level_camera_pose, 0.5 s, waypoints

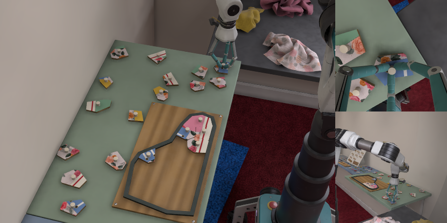R 232 1398 1558, 0 100 0, 98 0 20, 10, tips 0 -10 199, 11 6 199, -10 6 199. Base. Camera 1420, 0 73 68, 100 -1 0
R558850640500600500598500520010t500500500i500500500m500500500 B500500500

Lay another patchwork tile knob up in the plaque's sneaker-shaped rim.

R554837630500600500590500543000t500504499i493496498m506497498
